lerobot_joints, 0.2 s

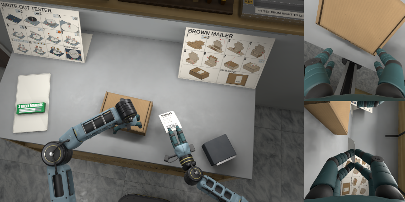R joints 44 59 -66 131 -11 -39 76, 527 -82 971, 86 48 -16, 14 8 99, 0, tips 19 -5 131, 19 7 132, -19 6 130, -19 -7 131. L joints 101 28 -90 82 -83 102 -12, 512 135 982, -4 9 -99, 41 -91 -10, 101, tips 18 59 131, 19 -58 131, -19 -59 131, -19 59 131. Torso joints 631. Base. Camera 238 -49 2165, 33 7 -94, 16 -99 -2
{"right_j1.pos": 43.6, "right_j2.pos": 59.2, "right_j3.pos": -65.6, "right_j4.pos": 131.4, "right_j5.pos": -10.8, "right_j6.pos": -39.2, "right_j7.pos": 75.6, "right_grip.pos": 0, "right_thumb_x.pos": 18.7, "right_thumb_y.pos": -4.9, "right_thumb_z.pos": 131.3, "right_index_x.pos": 18.6, "right_index_y.pos": 7.1, "right_index_z.pos": 131.8, "right_middle_x.pos": -18.6, "right_middle_y.pos": 5.9, "right_middle_z.pos": 130.3, "right_ring_x.pos": -18.6, "right_ring_y.pos": -6.7, "right_ring_z.pos": 130.5, "left_j1.pos": 100.6, "left_j2.pos": 28.5, "left_j3.pos": -90.0, "left_j4.pos": 82.4, "left_j5.pos": -82.8, "left_j6.pos": 101.9, "left_j7.pos": -11.7, "left_grip.pos": 91, "left_thumb_x.pos": 18.2, "left_thumb_y.pos": 58.9, "left_thumb_z.pos": 131.5, "left_index_x.pos": 18.6, "left_index_y.pos": -58.4, "left_index_z.pos": 131.2, "left_middle_x.pos": -18.6, "left_middle_y.pos": -59.3, "left_middle_z.pos": 131.1, "left_ring_x.pos": -18.6, "left_ring_y.pos": 59.5, "left_ring_z.pos": 131.3, "t1.pos": 630.8, "forward.pos": 0.0, "left.pos": 0.0, "turn_left.pos": 0.0}

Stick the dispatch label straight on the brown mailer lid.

{"right_j1.pos": 43.5, "right_j2.pos": 59.4, "right_j3.pos": -65.5, "right_j4.pos": 131.6, "right_j5.pos": -10.9, "right_j6.pos": -39.1, "right_j7.pos": 75.7, "right_grip.pos": 0, "right_thumb_x.pos": 18.9, "right_thumb_y.pos": 2.1, "right_thumb_z.pos": 128.4, "right_index_x.pos": 18.6, "right_index_y.pos": -4.7, "right_index_z.pos": 126.8, "right_middle_x.pos": -18.6, "right_middle_y.pos": -2.0, "right_middle_z.pos": 126.7, "right_ring_x.pos": -18.6, "right_ring_y.pos": 0.2, "right_ring_z.pos": 127.5, "left_j1.pos": 100.6, "left_j2.pos": 28.4, "left_j3.pos": -90.0, "left_j4.pos": 82.6, "left_j5.pos": -82.7, "left_j6.pos": 101.9, "left_j7.pos": -11.5, "left_grip.pos": 91, "left_thumb_x.pos": 18.2, "left_thumb_y.pos": 59.1, "left_thumb_z.pos": 131.4, "left_index_x.pos": 18.6, "left_index_y.pos": -58.3, "left_index_z.pos": 131.1, "left_middle_x.pos": -18.6, "left_middle_y.pos": -58.6, "left_middle_z.pos": 130.8, "left_ring_x.pos": -18.6, "left_ring_y.pos": 59.6, "left_ring_z.pos": 131.1, "t1.pos": 630.7, "forward.pos": 18.6, "left.pos": 46.5, "turn_left.pos": -0.6}
